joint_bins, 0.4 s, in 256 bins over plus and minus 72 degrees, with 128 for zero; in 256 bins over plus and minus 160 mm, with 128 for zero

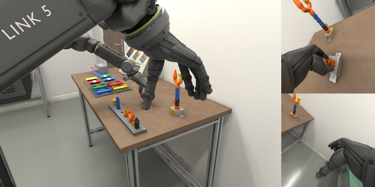R joints -61 70 88 122 88 -81 12, 360 -464 313, 0 0 -100, 100 0 0, 81, tips 13 -10 103, 18 89 104, 3 89 105, -11 90 102, -24 88 86. L joints 86 31 -118 74 98 -23 -4, 617 121 41, 0 0 -100, -72 69 0, 10, tips 12 -24 104, 12 -56 105, 6 -38 53, -9 -35 48, -18 -34 43. Torso joints 753. Base. Camera 184 -703 439, 41 84 -37, 89 -45 -4

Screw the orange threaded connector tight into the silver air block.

128 128 128 128 128 128 128 255 128 128 128 128 128 128 128 128 128 128 128 128 128 128 128 128 128 129 127 130 127 125 0 128 128 128 128 128 128 128 128 128 128 128 128 128 128 128 128 128 128 128
